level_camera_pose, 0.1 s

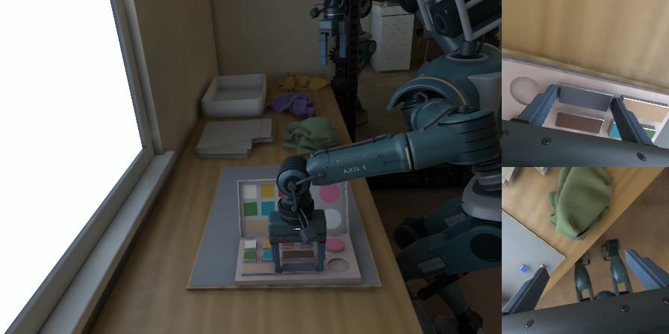R 244 293 1329, 0 100 0, 64 0 77, 110. L 54 568 666, 1 100 -1, -100 1 6, 78. Base. Camera 605, -4 45 89, 100 8 0
R561573582500600500564500577110 L514642417501600499400501506078 B500500500

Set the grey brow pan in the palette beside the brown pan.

L514640417501600499400501506085
